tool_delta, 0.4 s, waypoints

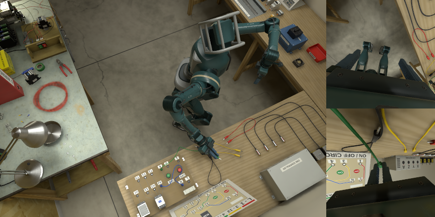R 348 1459 303, 68 45 -57, 56 17 81, 11. L 622 1283 791, 0 100 0, -34 0 -94, 110. Base. Camera 1532, 1 92 40, 100 -1 0

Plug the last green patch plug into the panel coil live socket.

R457449452519462466489 L500500500
